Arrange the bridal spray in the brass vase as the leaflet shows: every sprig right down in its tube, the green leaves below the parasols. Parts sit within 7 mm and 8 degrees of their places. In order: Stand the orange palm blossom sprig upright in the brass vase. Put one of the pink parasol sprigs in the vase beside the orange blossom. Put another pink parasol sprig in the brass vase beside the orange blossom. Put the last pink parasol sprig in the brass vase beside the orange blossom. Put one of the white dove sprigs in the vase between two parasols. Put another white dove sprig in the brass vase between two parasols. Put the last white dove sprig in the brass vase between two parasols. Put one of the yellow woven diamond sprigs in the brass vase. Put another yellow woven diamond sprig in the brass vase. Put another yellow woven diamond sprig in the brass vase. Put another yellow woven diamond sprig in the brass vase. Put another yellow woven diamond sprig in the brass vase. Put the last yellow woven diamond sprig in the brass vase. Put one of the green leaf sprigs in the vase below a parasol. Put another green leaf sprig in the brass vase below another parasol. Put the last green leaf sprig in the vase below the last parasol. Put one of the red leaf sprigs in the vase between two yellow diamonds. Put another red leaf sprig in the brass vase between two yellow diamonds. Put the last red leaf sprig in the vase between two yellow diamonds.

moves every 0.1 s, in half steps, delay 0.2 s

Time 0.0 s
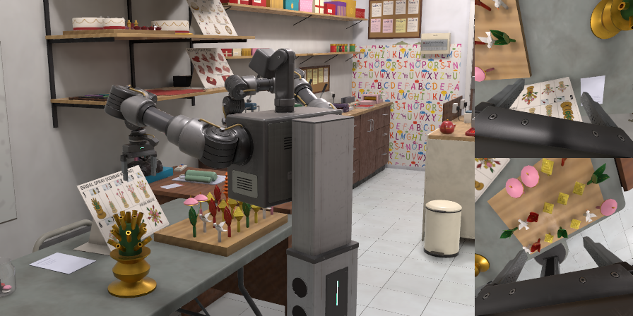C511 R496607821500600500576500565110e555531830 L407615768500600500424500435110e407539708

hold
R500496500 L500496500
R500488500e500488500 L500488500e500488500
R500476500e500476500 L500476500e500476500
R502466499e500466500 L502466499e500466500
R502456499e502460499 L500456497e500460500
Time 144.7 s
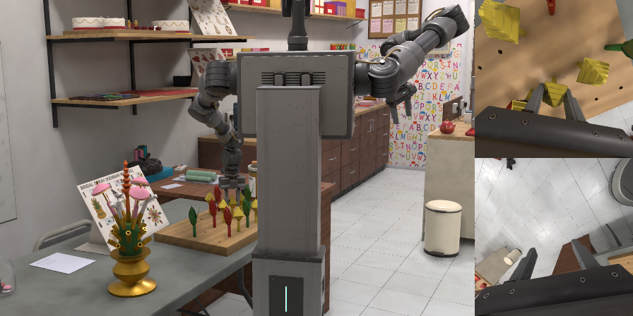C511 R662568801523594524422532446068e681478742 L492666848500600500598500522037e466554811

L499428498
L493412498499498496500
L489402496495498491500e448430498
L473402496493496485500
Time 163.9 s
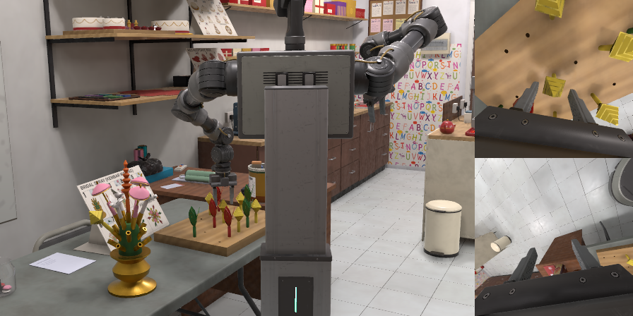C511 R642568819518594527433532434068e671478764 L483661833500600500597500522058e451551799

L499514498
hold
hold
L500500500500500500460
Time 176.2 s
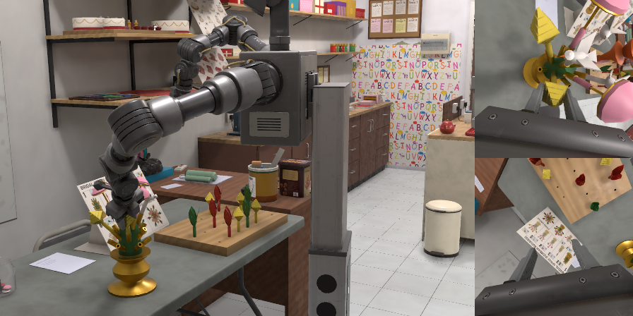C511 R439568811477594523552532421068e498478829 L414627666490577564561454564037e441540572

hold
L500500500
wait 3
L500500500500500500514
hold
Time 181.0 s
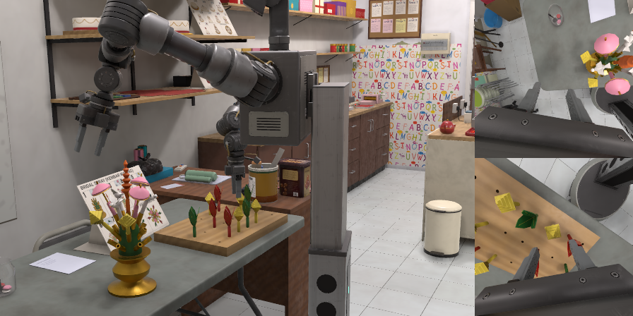C511 R497643802500600500523500403059e518537848 L392568646468594492576531557051e433479599

R508550501502500499500e509542495
R510574503e511558491
R508584504e504556486
R507574502
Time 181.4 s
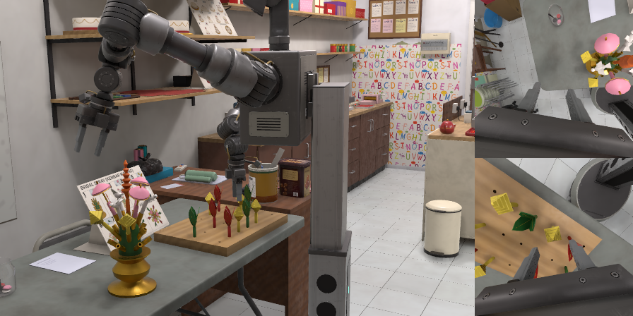C511 R498648801500600500523500403059e518541848 L392568645468594492576531557051e433479599

R503552500
R502536499
R500526500
R500514500
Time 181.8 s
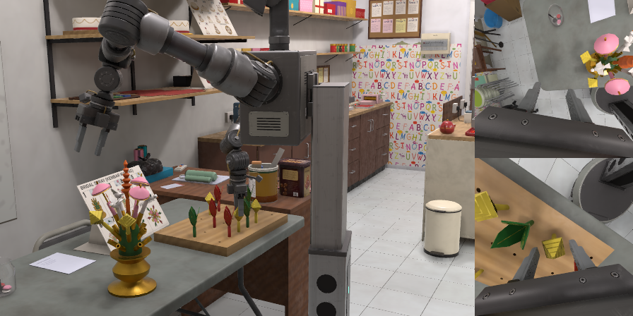C511 R499663802501600500523500403059e518551845 L392568646468594492576531557051e433479599

hold
hold
R500500500500502500460
R499500498500502500460
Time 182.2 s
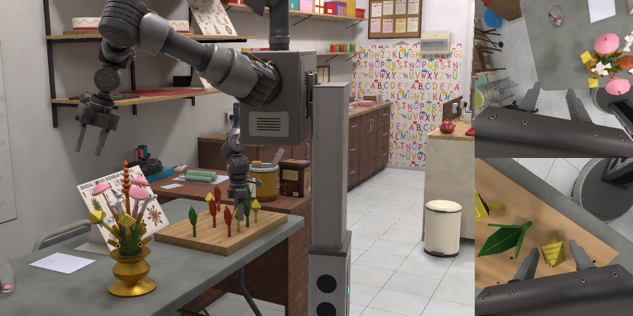C511 R499666802501600500523500403059e518553844 L392568646468594492576531557051e433479599

R499500498500500500460
hold
R501500502500500500460
R501500502500500500490
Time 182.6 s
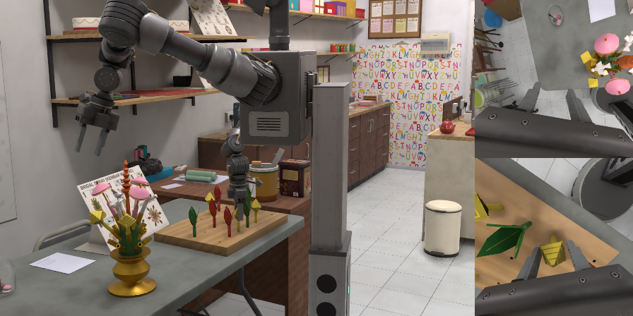C511 R499666802501600500522500403043e518553844 L392568646468594492576531557051e433479599

R502500499500500500490
R502500499500500500490
hold
hold
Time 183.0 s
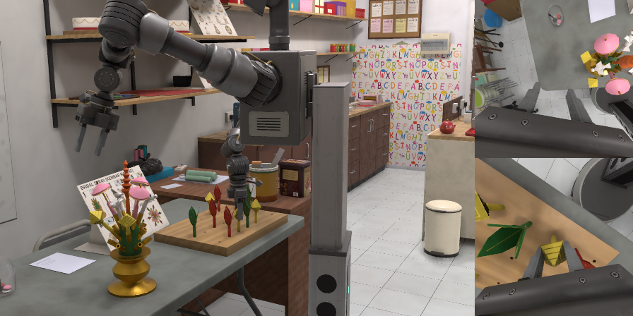C511 R499666802500600500523500403036e518553844 L392568646468594492576531557051e433479599

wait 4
R501500502
hold
hold
hold
R501484502
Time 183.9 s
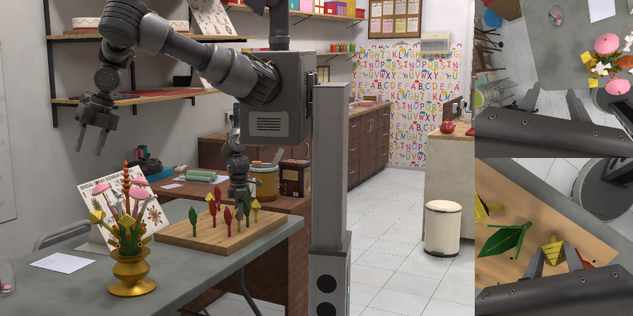C511 R500666802500600500523500403036e518553844 L392568646468594492576531557051e433479599

R501466502
R501444502
R500426500
R497408500498498497500
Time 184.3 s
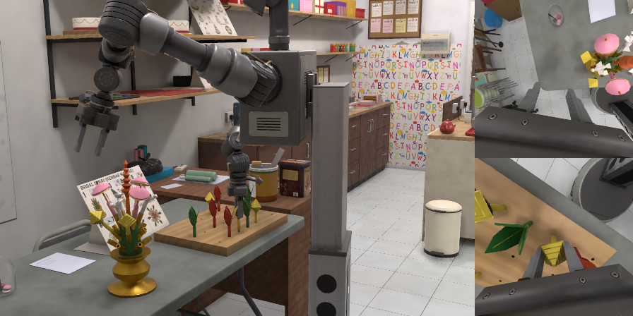C511 R500663802500600500523500403036e519551845 L392568646468594492576531557051e433479599

R493396498495496497500e505432519
R486392496493496495500
R478394492492496493500
R465402482490496490500
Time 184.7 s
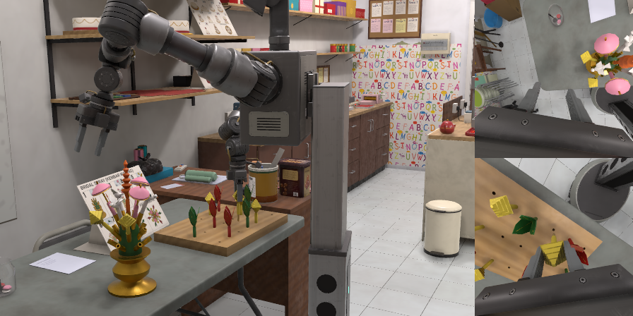C511 R499644802501600498524498403036e522540849 L392568646468594492576531557051e433479599

R451412470488496489500
R435432454487496490500
R423452441484494492500
R415468432481492495500e424484469
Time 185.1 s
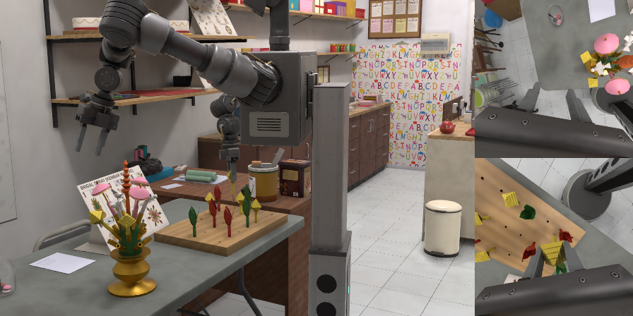C511 R492624799506599491526490404036e518528850 L393568646468594492576531557051e433479599

R413480429479490499500e427492466
R413486429480488503500e430496464 L500500500
R414488430481486505500
R414490430479484506500
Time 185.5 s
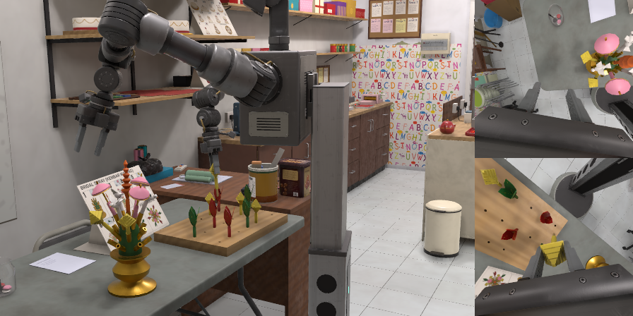C511 R475616785511597479531477408036e502524844 L392568646468594492576531557051e433479599

R412492432481484508500
R412492432482482509500
R412492432480482511500
R412490432480482511500
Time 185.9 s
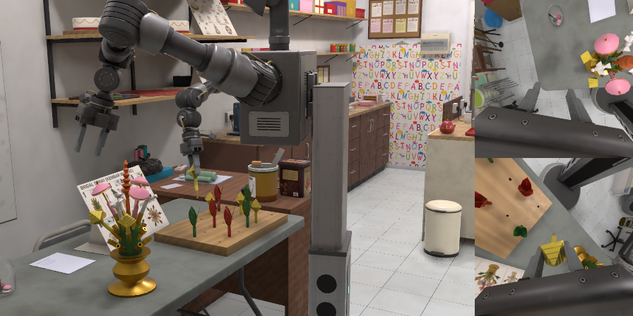C511 R457614771510594467542465416036e489525835 L392568646468594492576531557051e433479599

R412490432480482511500
R414490433482482512500
R412490432482480512500
R411490430482480512500
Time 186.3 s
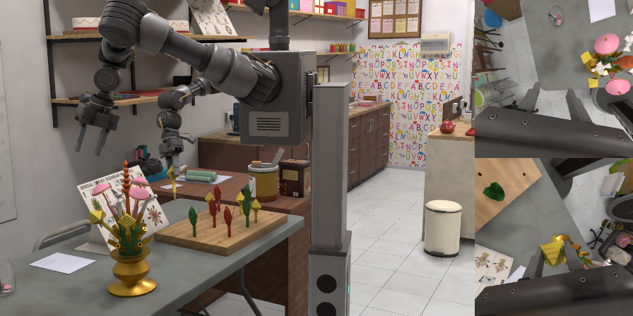C511 R438612757509589455556458428036e477528824 L392568646468594492576531557051e433479599

R414492430483482511500
R417492428483482511500
R421496427483482511500
R437508427485484510500
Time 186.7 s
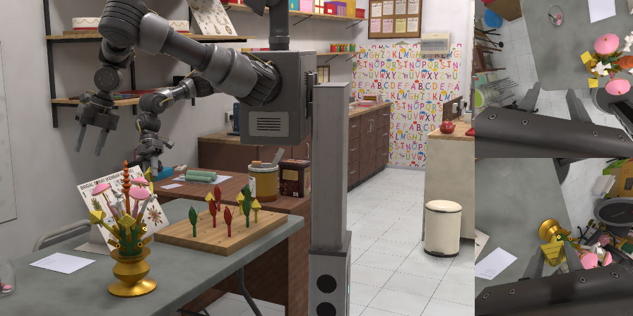C511 R419610742510583445568454443036e465529808 L392568646468594492576531557051e433479599

R458522434487488510500
R482532448
R497536464
R504530476
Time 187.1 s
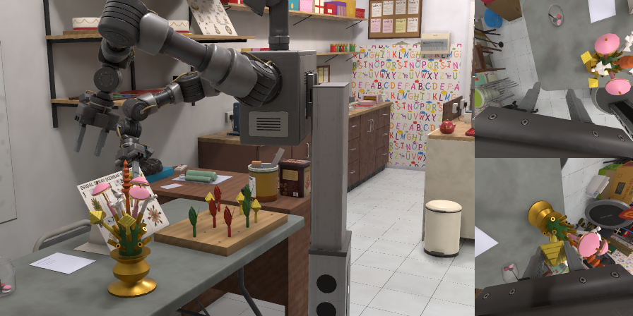C511 R406612727512577437578454457036e456533788 L392569645468594492576531557051e433479599

R506524485
R504512492
hold
hold
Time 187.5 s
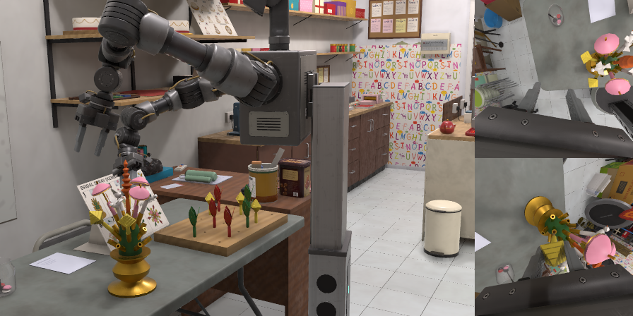C511 R405618721511577437578454458036e455537783 L392568646468594492576531557051e433479599

R500500500
hold
hold
R502500499
R503502495
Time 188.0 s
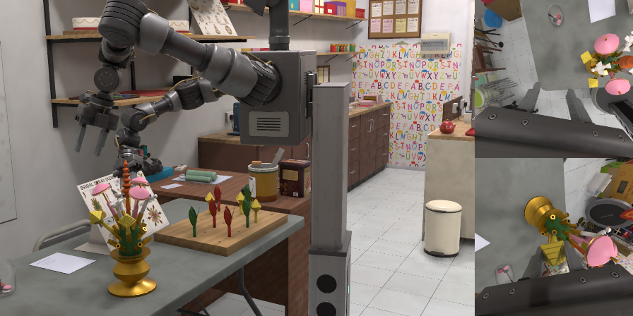C511 R405619721511577437578454458036e455538783 L392568646468594492576531557051e433479599

R505506493
R502508493
R502508493
R501508494
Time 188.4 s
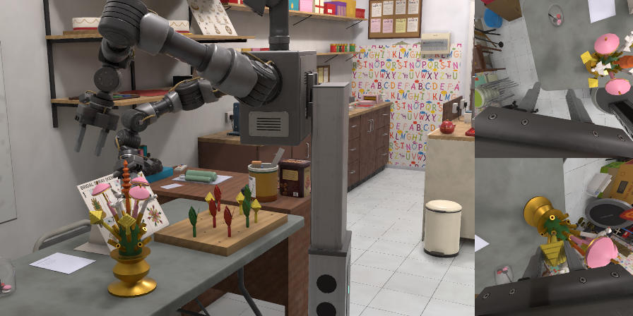C511 R406620720511577437578454458036e456538783 L392568645468594492576531557051e433479599

R502508493
R502508493
R502508493
R501508494
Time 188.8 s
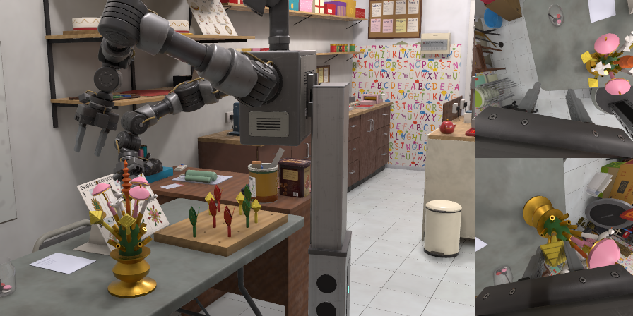C511 R406621718511577437578454458036e455540781 L392568645468594492576531557051e433479599

R502508493
R502508493
R502508493
R501508494
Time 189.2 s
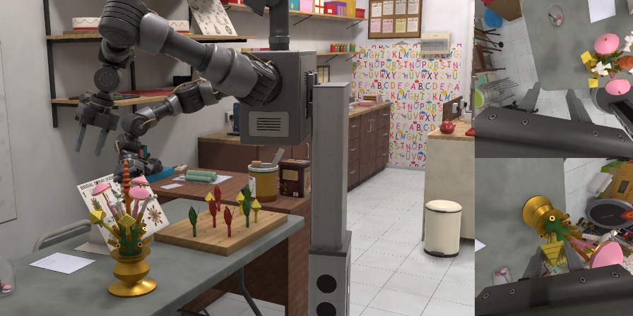C511 R407623717511577437578454458036e455541780 L392568646468594492576531557051e433479599

R501508492
R501508492
R502508493
R502508493
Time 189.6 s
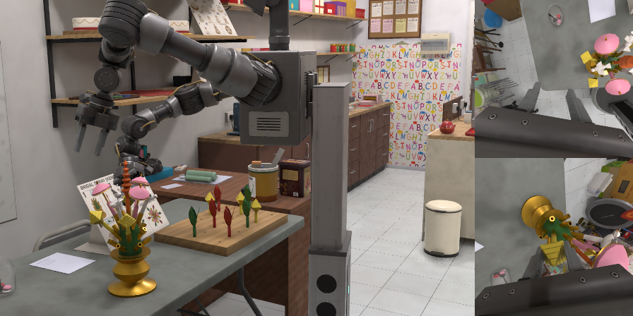C511 R407625715511577437578454458036e455542778 L392568646468594492576531557051e433479599

R502508493
R502508493
R501506494
hold
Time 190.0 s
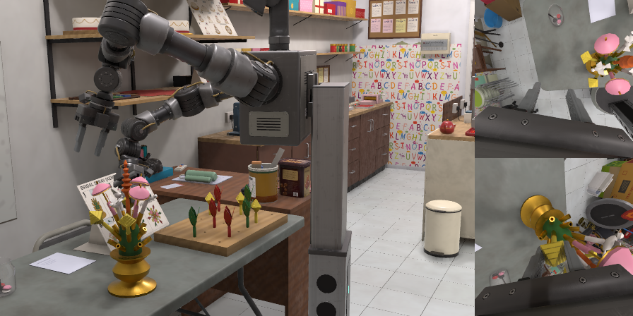C511 R407627714511577437578454458036e455543777 L392568646468594492576531557051e433479599

hold
hold
R499500498
hold
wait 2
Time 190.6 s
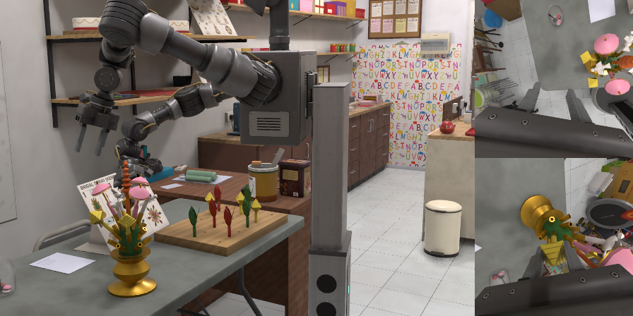C511 R407627714511577437578454458036e455544776 L392568646468594492576531557051e433479599

R500500500
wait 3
R500500500500500500514
hold
hold
